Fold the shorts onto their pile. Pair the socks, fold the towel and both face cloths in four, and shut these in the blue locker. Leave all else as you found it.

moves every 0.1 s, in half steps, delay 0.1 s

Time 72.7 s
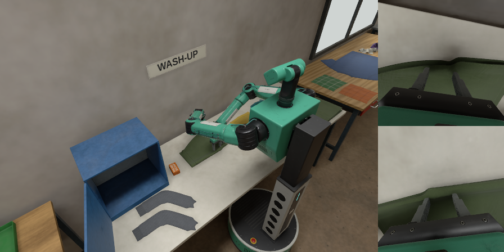C541 R528827559500600500419500441054e595725603 L495826604500600500581500559055e487731521

R498522498 L502520498
R502508500
hold
R502504500
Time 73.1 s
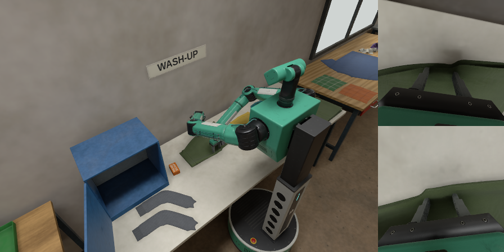C541 R527831559500600500419500441054e594728601 L495831604500600500581500559055e489734521

hold
hold
L502504498
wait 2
R502504500500500502496 L502504498500500500494
hold
R502504500498500500497
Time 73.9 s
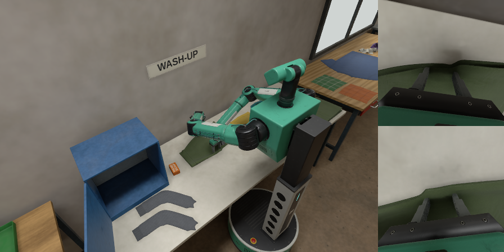C541 R527831559500600500419500441050e594728601 L495831604500600500581500559055e489734521

hold
R502504500500500500496 L500504498498500500493
hold
hold
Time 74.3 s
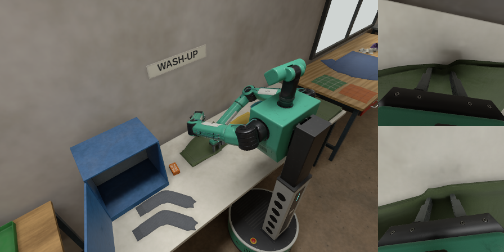C541 R527831559500600500419500441044e595728601 L495831604500600500581500559043e489734521

R502504500500500502493 L502504498500500502494
hold
R502504500498500500494 L502504498500500500493
hold
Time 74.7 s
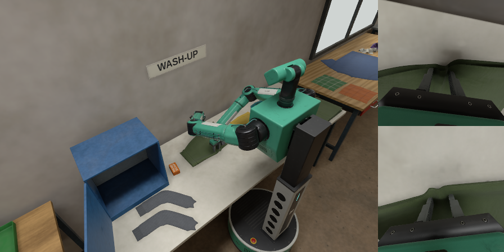C541 R527831559500600500419500441037e595728601 L495831604500600500581500559037e489734521

hold
R502504498500500502493 L502504498500500502494
hold
R502504500500500500493 L502504498500500500493
